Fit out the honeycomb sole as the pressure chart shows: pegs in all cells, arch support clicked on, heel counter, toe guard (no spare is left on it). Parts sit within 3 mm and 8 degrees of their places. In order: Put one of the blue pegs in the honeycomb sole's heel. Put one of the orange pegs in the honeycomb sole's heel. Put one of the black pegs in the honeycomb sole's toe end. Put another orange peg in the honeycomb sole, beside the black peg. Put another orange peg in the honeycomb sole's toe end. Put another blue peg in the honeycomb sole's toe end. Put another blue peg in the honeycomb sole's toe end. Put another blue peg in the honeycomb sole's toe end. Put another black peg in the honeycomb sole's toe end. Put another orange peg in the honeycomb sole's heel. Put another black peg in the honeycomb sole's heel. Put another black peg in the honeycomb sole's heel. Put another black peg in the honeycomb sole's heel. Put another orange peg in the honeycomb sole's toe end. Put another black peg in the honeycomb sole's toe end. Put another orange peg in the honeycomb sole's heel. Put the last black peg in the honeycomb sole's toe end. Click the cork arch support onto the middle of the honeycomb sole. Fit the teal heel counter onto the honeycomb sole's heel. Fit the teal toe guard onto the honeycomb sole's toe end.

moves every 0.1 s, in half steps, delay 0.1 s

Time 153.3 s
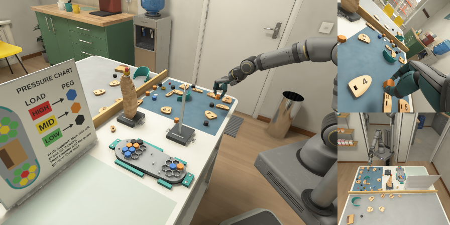C535 R568621468500600500436500577009t513524604i513553605m506538553e635538399

B490503525
B483504542
B477505555
B474506564
B473507567
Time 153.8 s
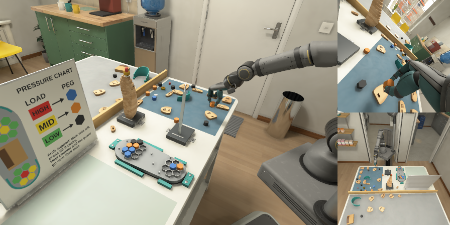C535 R557621447500600500426500567009t513524604i513553605m506538553e633538390

B474506564
B477505555
B483504541
B490503524
hold
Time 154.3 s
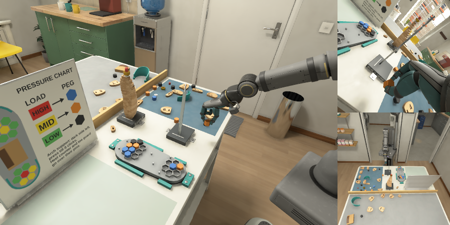C535 R547621414500600500414500552009t513524604i513553605m506538553e633538372

hold
hold
Rt500510497
hold
hold
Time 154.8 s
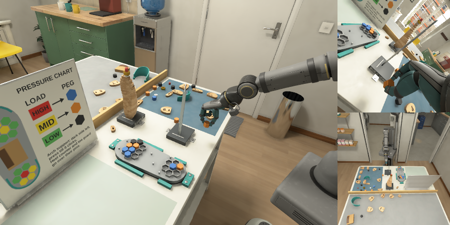C535 R546621413500600500414500551009t513524604i513553605m506538553e633538371

R489500483500498500500
R478500462500494500500
R458500431500484500500
R441500405500472500500
R430498384500462500500
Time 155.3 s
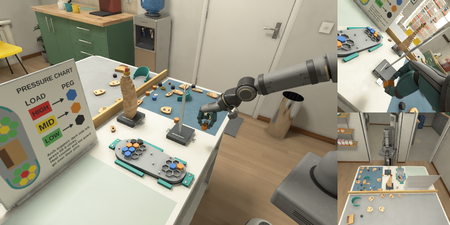C535 R543621407500600500412500547009t512524604i513553605m506538553e632539370

R424498374500454500500
R421498370500452500500
R421500370500452502500
R422506372498452502500
R427516377498454502500
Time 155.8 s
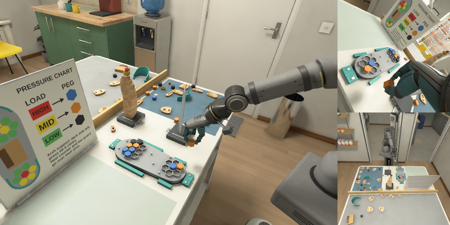C535 R527621382501600500402500519009t512524604i513553605m506538553e625541368

R441532399498462502500
R455546424500474502500
R472550453500484502500
R485544474
R494530490
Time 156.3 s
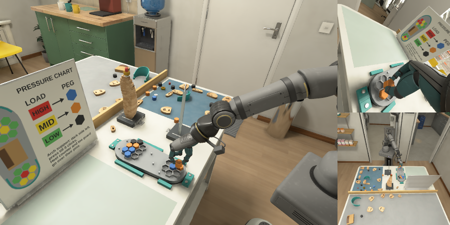C535 R517628365500600500400500498009t512524604i513553605m506538553e615547368

hold
hold
hold
hold
hold
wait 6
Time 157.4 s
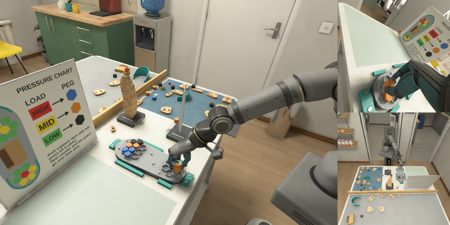C535 R516631364500600500400500497009t512524604i513553605m506538553e613549368

hold
hold
R500498500
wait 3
R502504500
R502510500
R502514500
R502516500500502500500
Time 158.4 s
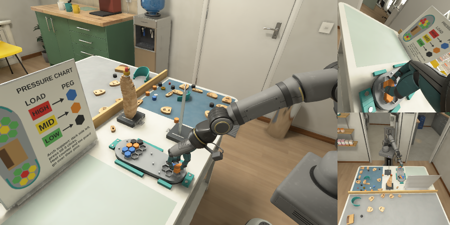C535 R516632364500600500400500497009t512524604i513553605m506538553e612549367

R500514502
R500510502
R502508502
R502508500
R502510500
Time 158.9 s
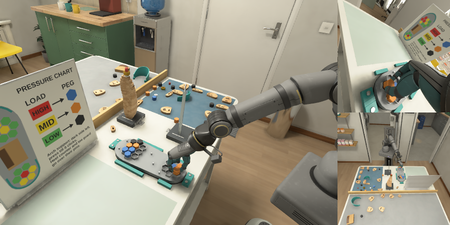C535 R516634364500600500400500498009t512524604i513553605m506538553e611550367

R502510500
hold
R500506502
hold
hold
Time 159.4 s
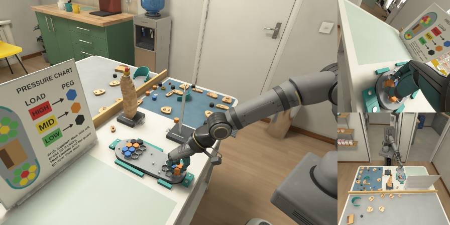C535 R516636364500600500400500498009t512524604i513553605m506538553e611550367

Rt501508498i501493498
Rt500503499i500498499
Rt500499500i500501500
Rt500499500i500501500
Rt500498500i500502500
Rt500498500i500503500
Rt500494500i500506500m500500501
Ri500506500m500499505
Ri500505500
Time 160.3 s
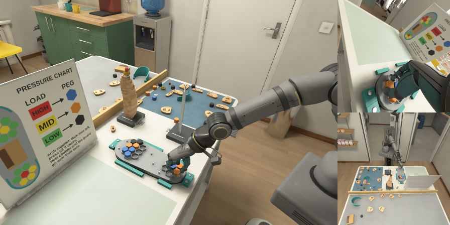C535 R516636364500600500400500498015t512520604i513557605m506538553e611550367

Rm500500505
Rt501500500m499500505
R502498502t501500500
Rm500500503
hold
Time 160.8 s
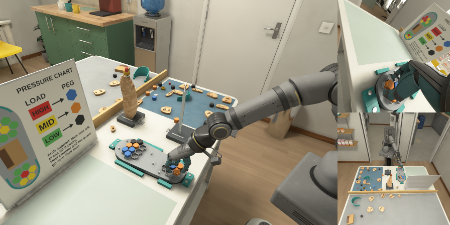C535 R516636364500600500400500498021t513516604i513562605m505536561e611550367

R502496502m500500501
R503478505
R506456510
R520430529500502500500
R535416553500506500500
R555426586500512500500
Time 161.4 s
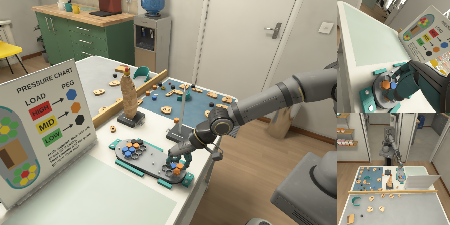C535 R517631365500600500400500498021t513516604i513562605m505536562e613548368

R568450607500520500500
R579474622498528498500
R584488629498534498500
R585494632500538498500
R585498632500540498500
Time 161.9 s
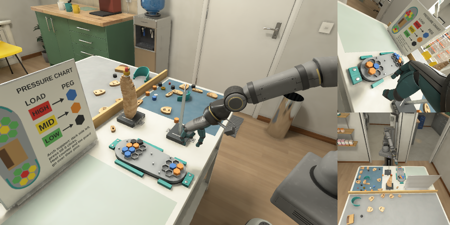C535 R530621385500600500401500512021t513516604i513562605m505536562e626541371

R585500634500540500500
R582500635500540500500
R578500638500540500500
R569498640500540498500
R558500646500540498500
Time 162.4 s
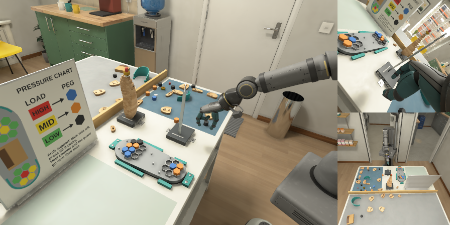C535 R545621410500600500407500538021t513516604i513562605m505536562e634538373

R548500650500540498500
R540500652500540500500
R535500653500540500500
R533500655500540500500
R533500655502540500500
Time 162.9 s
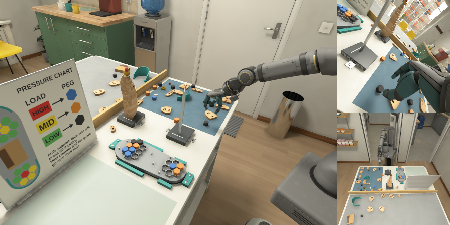C535 R555621439500600499421501561021t513516604i513562605m505536562e631540380

R533500655502540500500
R531502653502540500500
R528516648502536500500
R527532635502530500500
R521552607502522500500
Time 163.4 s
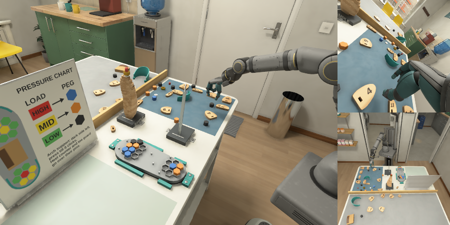C535 R561622468500600499439501580021t513516604i513562605m505536562e624548391

R516566573502514500500
R509564543
R505552522
R502532509
R502518502
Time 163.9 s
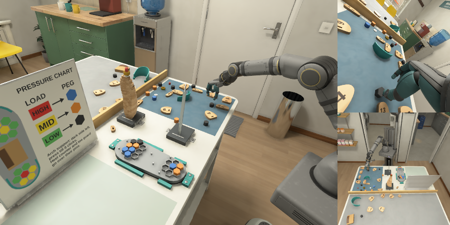C535 R564632483500600500448500585021t513516604i513562605m505536562e619558400

hold
R500502500
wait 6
R500500500
hold
hold
R502502498498516500500
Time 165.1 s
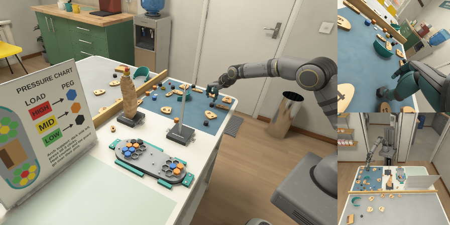C535 R564635483500600500448500585021t513516604i513562605m505536562e619558401

R505502497498532500500
R507504495500546500500
R507502495500552500500
R507502495502554500500
R507502495502554500500e446526457
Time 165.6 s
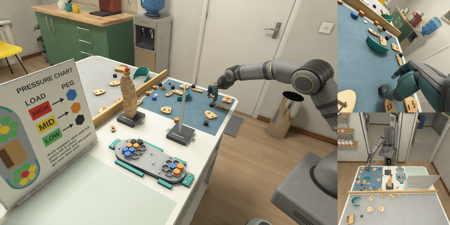C535 R565636482500600499469501595021t513516604i513562605m505536562e614559397

R509502496502552498500
R509502496500552498500
R509502496500552498500
R507502495500554500500
R507504495502554500500
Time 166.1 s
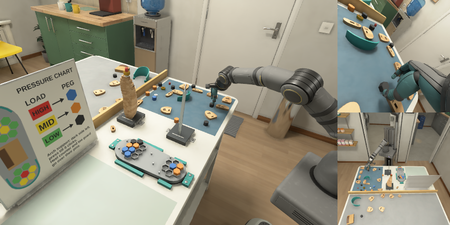C535 R566636482500600499504501600021t513516604i513562605m505536562e604565390

R507504495502554500500
R507504495500554498500
R509506496500550498500
R507510497500536500500
R504514499500522500500
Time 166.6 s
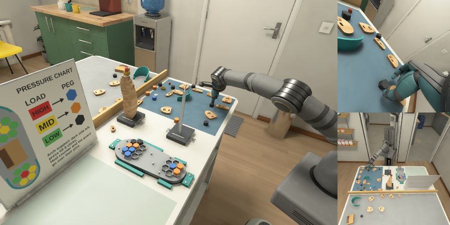C535 R568637481500600500538500592021t513516604i513562605m505536562e599573389

R502518498
R502520500t500503500i500498500
R502520500t500508500i500493500
R502516500t500506500
Ri500496500
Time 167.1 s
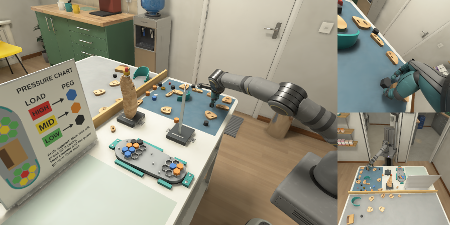C535 R568641480500600500544500590015t513520604i513559605m505536562e598576390

Ri500500501
R500502500t500504500i500496500
hold
Rt500504500i500495500
Rt500502499i500497499
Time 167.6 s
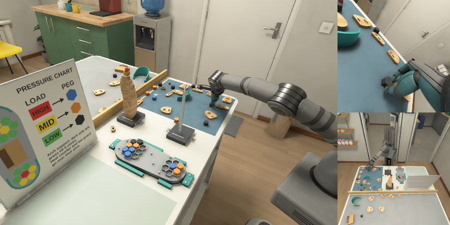C535 R568642480500600500544500590009t513524605i513555606m505536562e598577390

Rt500506498i501493498m500500498
Rt501508497i502491497m500500497
Rt501509498
Rt501506498i501494498m500500497
Rt499495502i499505502m500500503
Rt499495502i499505502
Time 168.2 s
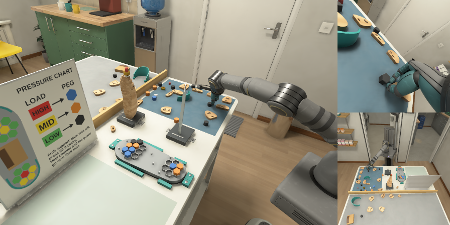C535 R568642480500600500544500590000t514532602i515546603m505536559e598577390

R502486500t499493502i498507502
R500468500t500499500i500501500
R498436498500498500500t500500501i500501501
R498436498
hold
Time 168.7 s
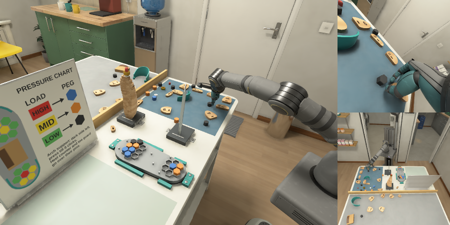C535 R568638480500600500544500590004t513527604i513551605m505536562e598575389

hold
hold
hold
R502496500i500499500
R502480500t500495500i499504500
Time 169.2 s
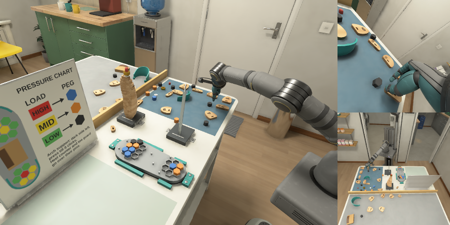C535 R568632480500600500544500590004t513527605i513552606m505536562e599573389

R502456500t500489500i499510500
R500420500i499511500
R500394502
R502386500
R502394500
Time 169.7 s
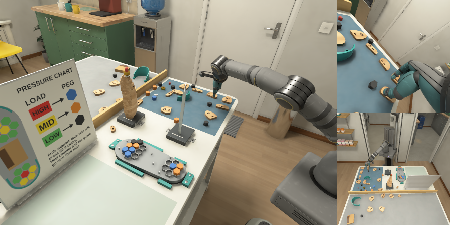C535 R567623480500600500544500590019t513518605i513562606m505537562e601570389

R502416500
R502438500
R502464500
hold
hold
